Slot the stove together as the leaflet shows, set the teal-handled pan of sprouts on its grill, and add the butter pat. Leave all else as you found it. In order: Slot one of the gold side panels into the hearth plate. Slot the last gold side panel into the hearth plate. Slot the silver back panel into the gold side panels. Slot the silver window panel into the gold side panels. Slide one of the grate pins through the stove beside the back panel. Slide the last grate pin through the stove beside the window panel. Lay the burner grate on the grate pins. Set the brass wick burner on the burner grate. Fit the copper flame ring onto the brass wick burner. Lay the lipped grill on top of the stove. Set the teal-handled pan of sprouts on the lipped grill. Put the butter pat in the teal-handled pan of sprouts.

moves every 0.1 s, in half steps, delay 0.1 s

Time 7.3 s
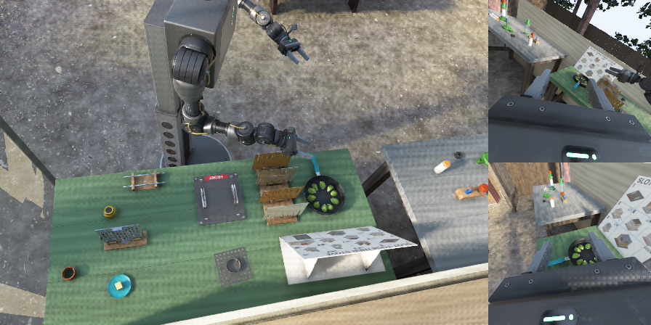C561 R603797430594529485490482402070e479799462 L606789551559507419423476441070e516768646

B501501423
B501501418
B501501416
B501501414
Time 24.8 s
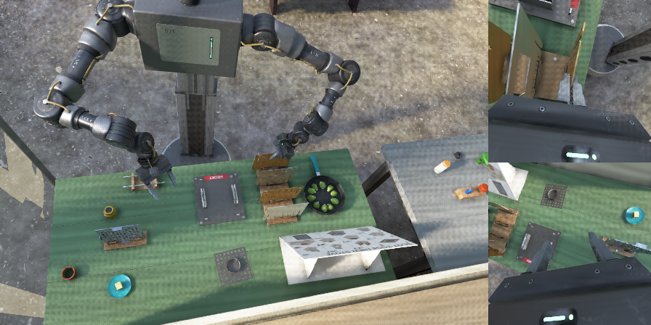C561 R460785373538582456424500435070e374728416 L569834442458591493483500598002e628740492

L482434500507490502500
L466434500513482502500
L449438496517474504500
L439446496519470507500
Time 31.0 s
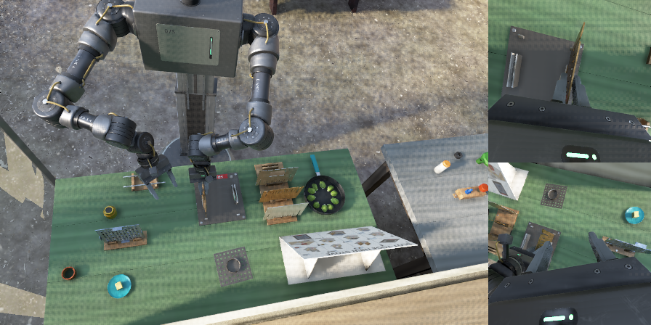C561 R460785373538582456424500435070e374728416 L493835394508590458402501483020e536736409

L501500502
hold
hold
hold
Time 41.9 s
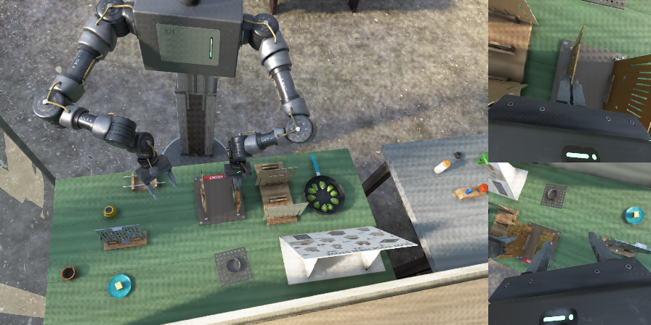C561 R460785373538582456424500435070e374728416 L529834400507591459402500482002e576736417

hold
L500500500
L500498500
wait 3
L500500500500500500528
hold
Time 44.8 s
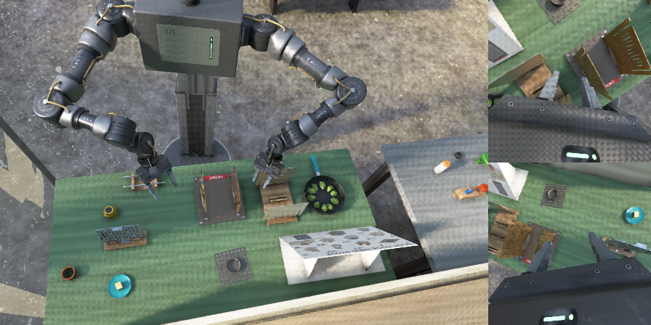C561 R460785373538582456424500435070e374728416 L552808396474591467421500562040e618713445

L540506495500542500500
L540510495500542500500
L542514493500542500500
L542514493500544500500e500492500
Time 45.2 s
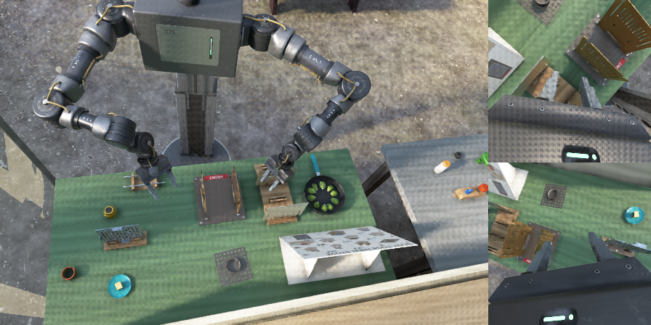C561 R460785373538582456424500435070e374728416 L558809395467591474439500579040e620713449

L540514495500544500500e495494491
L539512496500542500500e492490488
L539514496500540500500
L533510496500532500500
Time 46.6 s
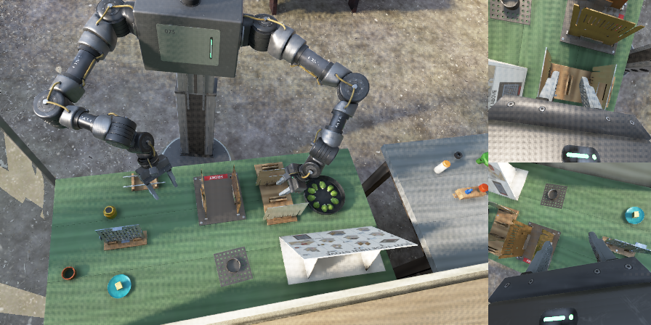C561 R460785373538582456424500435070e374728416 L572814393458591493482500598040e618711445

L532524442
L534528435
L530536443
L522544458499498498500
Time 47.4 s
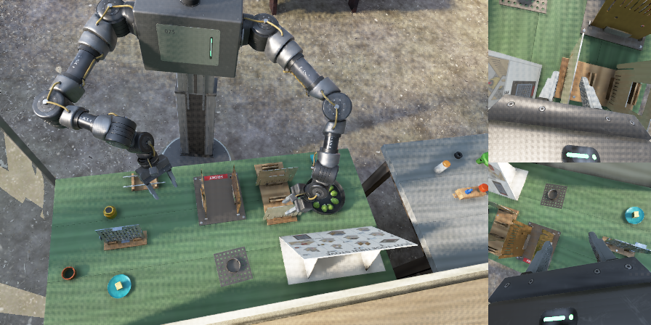C561 R460785373538582456424500435070e374728416 L580829378458591492482500598040e606722433

L500528500
hold
hold
L498498501500500500460
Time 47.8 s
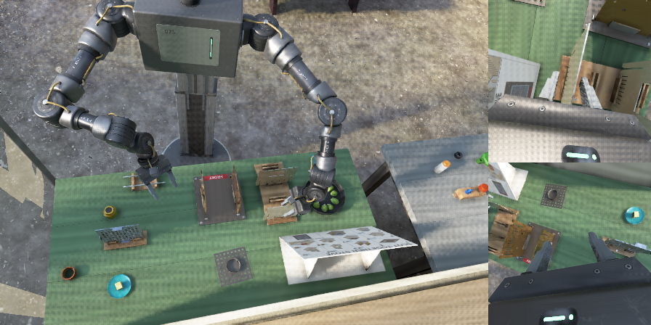C561 R460785373538582456424500435070e374728416 L580834378459591492481500598040e604727432

hold
hold
hold
hold
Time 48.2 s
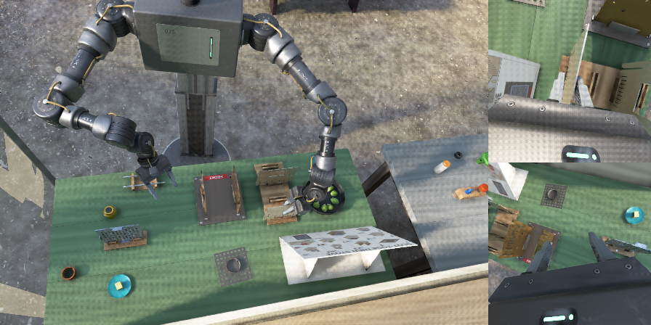C561 R460785373538582456424500435070e374728416 L580834378459591492481500598013e604727432

hold
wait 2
L497474500
L493446501
L479422500
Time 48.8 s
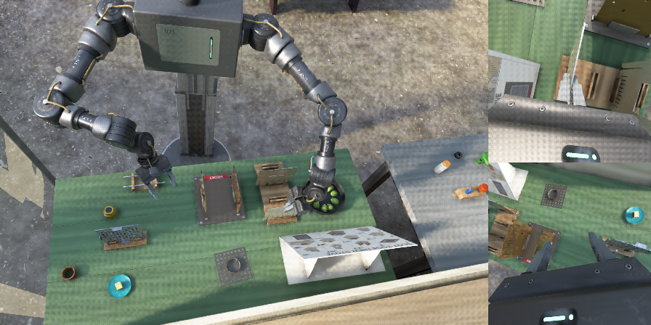C561 R460785373538582456424500435070e374728416 L580833378459591492482500598002e604726432

L460416502
L439406505
L424404507
L419402506
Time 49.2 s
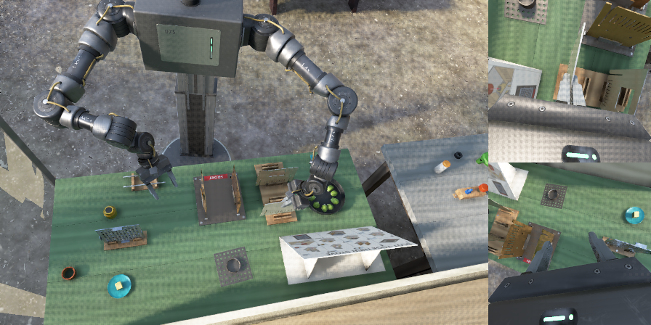C561 R460785373538582456424500435070e374728416 L573817378459591492481500598002e609715435

R498500501 L416406506
L415408504
L407416505e483452483
L399432507
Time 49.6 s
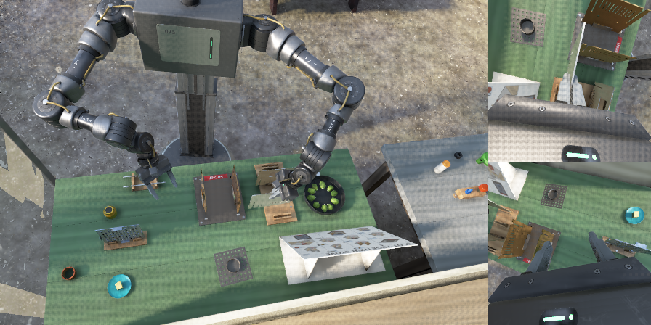C561 R460785373538582456424500435070e374728416 L555797379459591492481500598002e609703434

L387452506
L380478507500502500500
L377498507
L379514509
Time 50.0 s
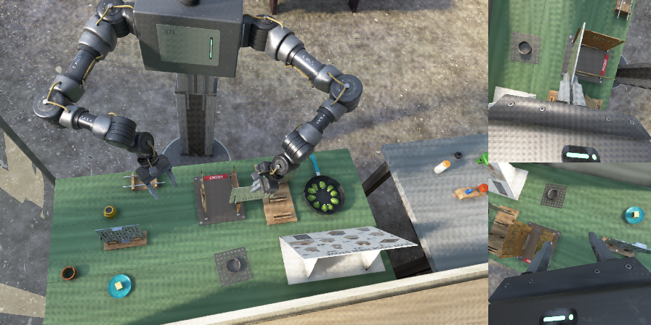C561 R460785373538582456424500435070e374729416 L536789380459591492482500598002e603700428

L389520508
L414528507
L446530504
L476520502
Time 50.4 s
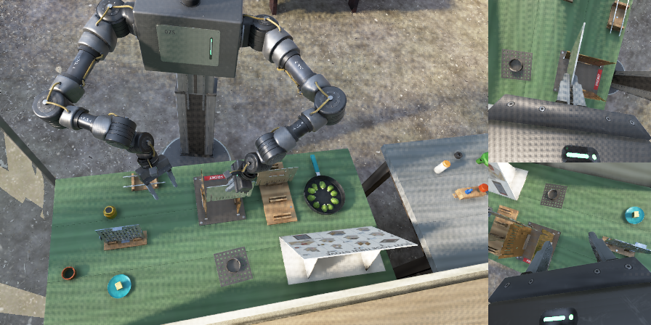C561 R460785373538582456424500435070e374729416 L514793382459591493482500598002e590704418

hold
hold
hold
hold
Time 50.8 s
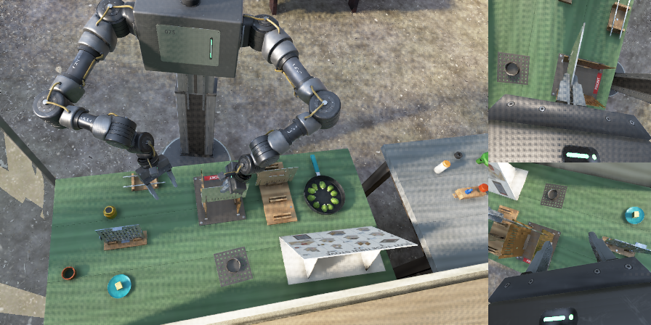C561 R460785373538582456424500435070e374729416 L511796382459591492482500598002e588707417

hold
hold
L498510501
L497520500
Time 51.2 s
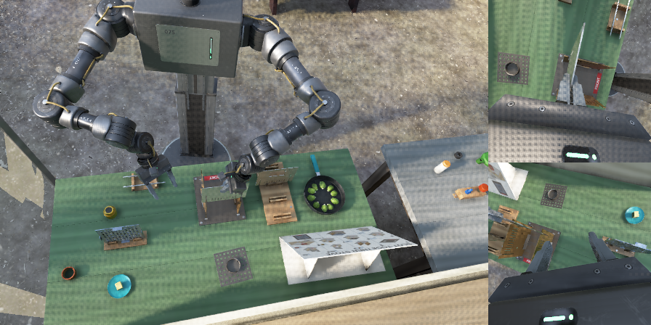C561 R460785373538582456424500435070e374729416 L511796382459591492482500598002e588706417

L498530501
L500530500
L500542500e493526498
L498556501e485532495
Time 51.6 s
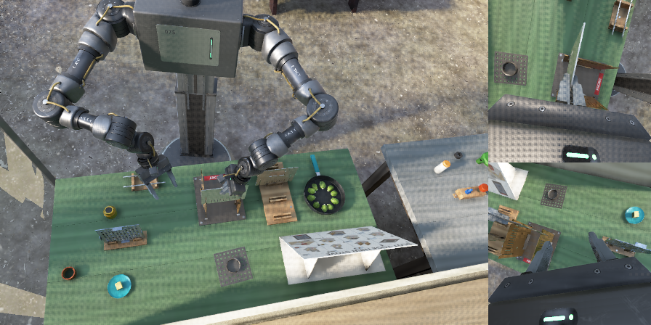C561 R460785373538582456424500435070e374728416 L511802382459591492482500598002e586711416

L500568503e487540498
L500568503e485544497
L501560502e490538501
L501546502
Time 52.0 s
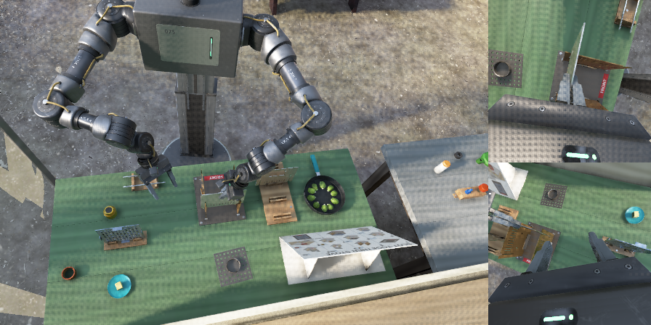C561 R460786373538582456424500435070e374729416 L510814382459591492482500598002e584718416

L501546502
L500550500
L501558502
L501558502
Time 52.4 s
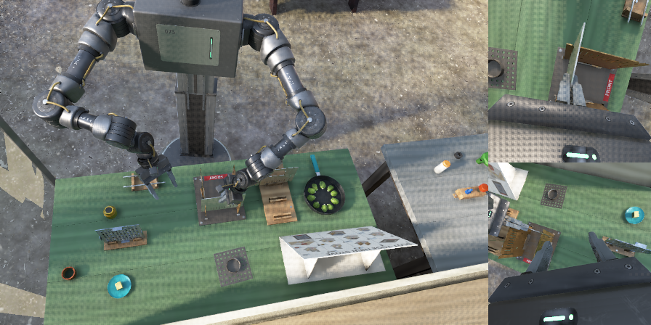C561 R460785373538582456424500435070e374728416 L511826382459591493482500598002e580727416

L500546500
L500532500
L500516500
hold
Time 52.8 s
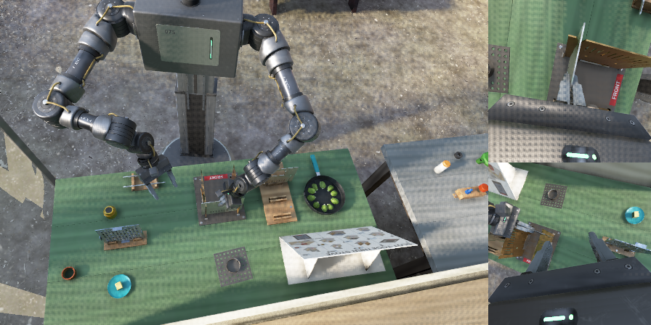C561 R460785373538582456424500435070e374728416 L511835382459591492482500598003e578732416

hold
L500502503
hold
L500498500
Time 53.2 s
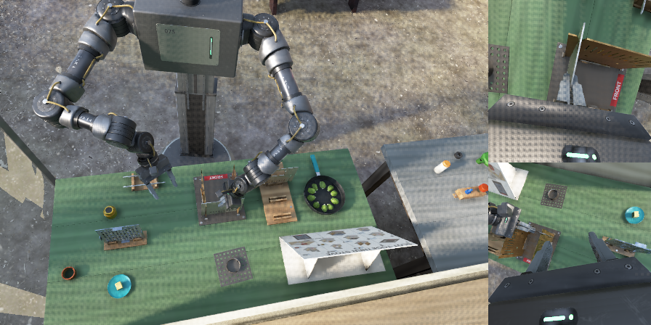C561 R460785373538582456424500435070e374728416 L511835382459591492482500598002e578732416

hold
hold
hold
hold
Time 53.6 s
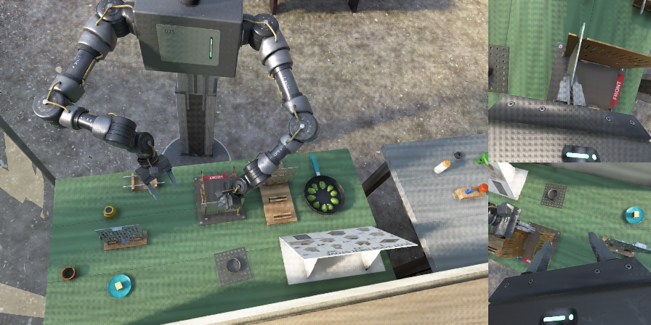C561 R460785373538582456424500435070e374728416 L511835382458591493482500598002e578732416

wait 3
L500500500500500500528
hold
L500502503
hold
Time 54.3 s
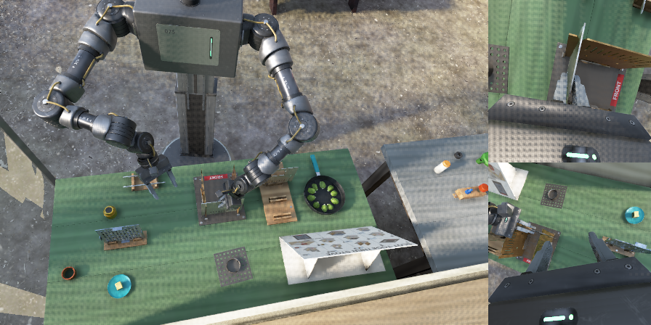C561 R460785373538582456424500435070e374728416 L511835381458591493482500598018e578732416

hold
L500500500
hold
hold
L500476500
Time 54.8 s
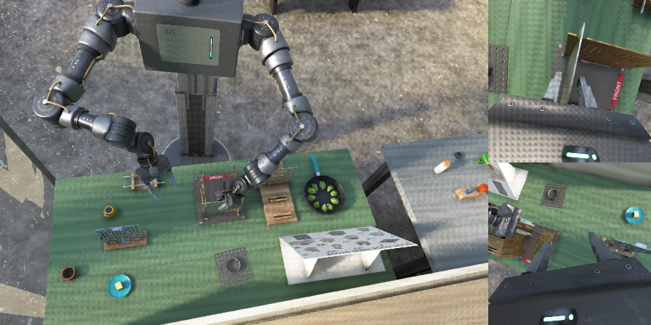C561 R460785373538582456424500435070e374728416 L511835382458591492482500598030e578732416

L501452502500500500510
L511432504
L524434513
L552444527
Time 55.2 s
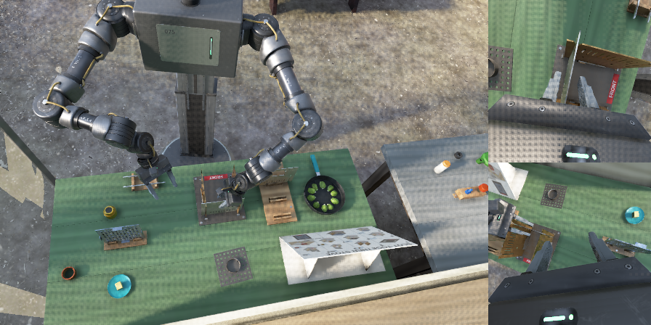C561 R460785373538582456424500435070e374728416 L512826382459591492482500598040e583725417

L579458541
L598468551
L602472552
L602476555
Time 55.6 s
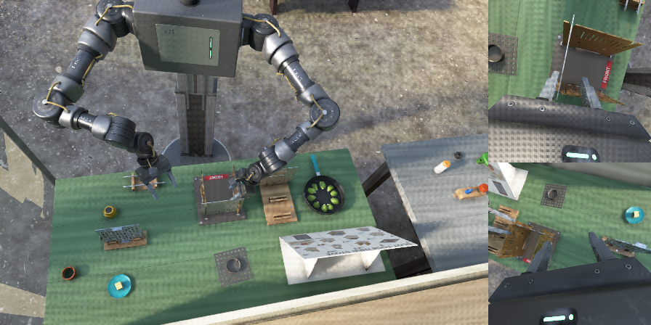C561 R460785373538582456424500435070e374728416 L527817390459591492482500598040e600718427

L601480554
L602486555e574476578
L603492554e567478579
L602496552e560482580
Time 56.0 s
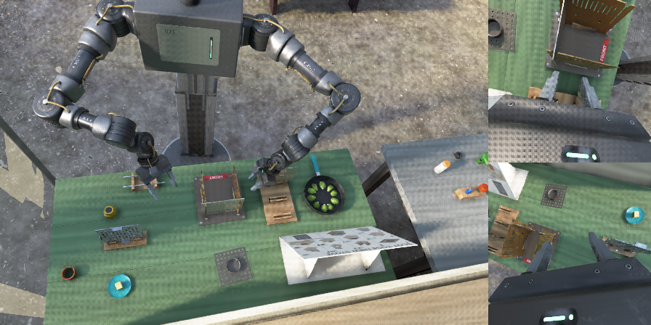C561 R460785373538582456424500435070e374728416 L545814400458591492482500598040e612715438

L598498551500498500500e554490582
L582498541e541490567
L558500532
L530500517
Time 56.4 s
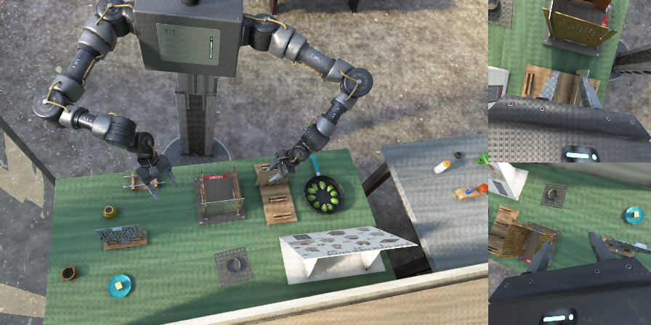C561 R460785373538582456424500435070e374729416 L565814410458591491481501598040e624712456

L511500507
hold
hold
hold
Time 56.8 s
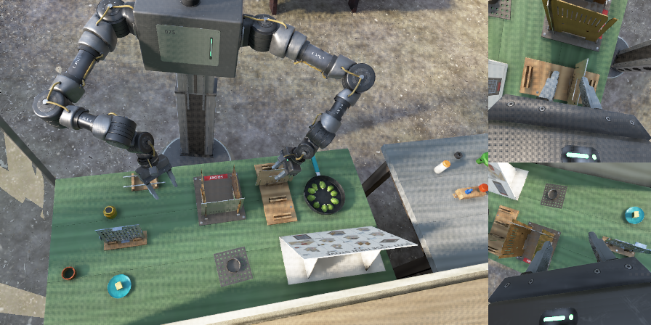C561 R460785373538582456424500435070e374729416 L568814411459591492481500598040e625712458

hold
L508512519
L518526537500502500500
L523542549
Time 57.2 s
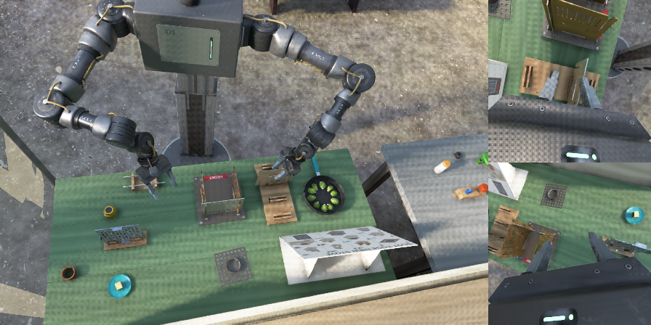C561 R460785373538582456424500435070e374729416 L568814412459591492481500598040e625712458

L521552543e507530523
L513560528
L508562512
L501556502
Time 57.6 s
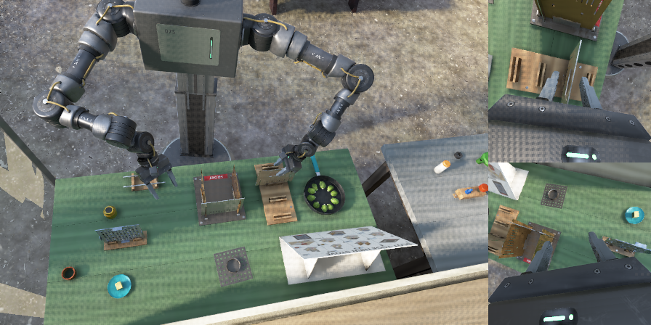C561 R460785373538582456424500435070e374728416 L572824421458591492482500598040e627717462

L500548500
L500530500
hold
hold
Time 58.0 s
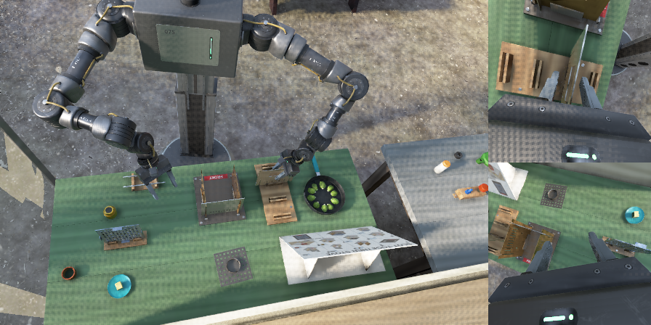C561 R460786373538582456424500435070e374728416 L573833421458591492482500598040e624722459

L498498501500500500460
hold
hold
L500500500
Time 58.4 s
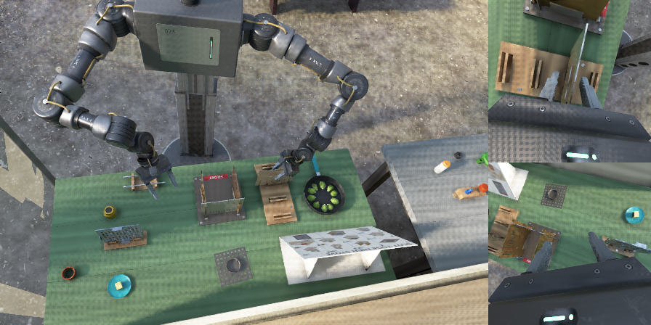C561 R460785373538582456424500435070e374728416 L572834421458591492482500598040e624722459

hold
hold
hold
hold
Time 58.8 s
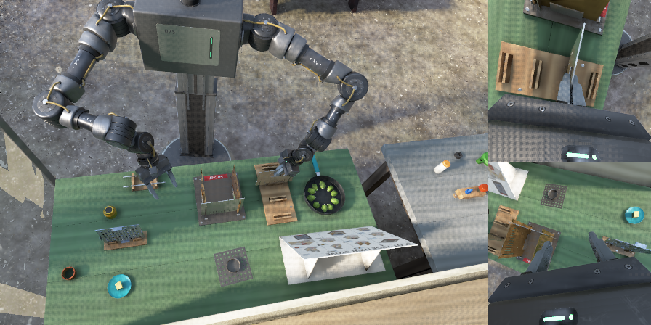C561 R460785373538582456424500435070e374728416 L572834421458591492482500598002e624722459

L500476500
L497452500
L493426498
L487414500
